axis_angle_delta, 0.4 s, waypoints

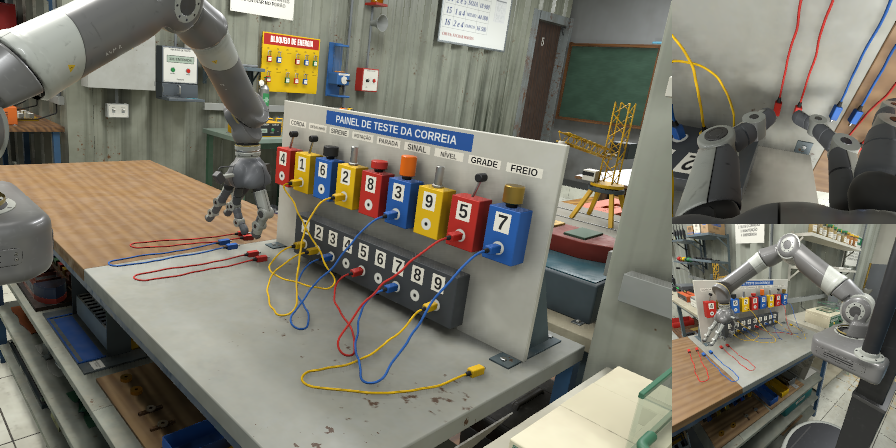R 679 253 88, 5 -5 -100, -14 99 -6, 21, tips 0 -23 175, 30 122 159, 0 21 178, -30 125 157. Base. Camera -18 -828 467, 65 71 -27, 75 -65 9

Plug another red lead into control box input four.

position: 1.2 -0.2 -3.0; rotation: 0.49 -0.82 0.30 0.4; gripper: 2.2; thumb: 0.0 0.0 0.0; index: 0.0 0.3 -0.3; middle: 0.0 0.0 0.0; ring: 0.0 -0.1 0.0
base: 0.0 0.0 0.0
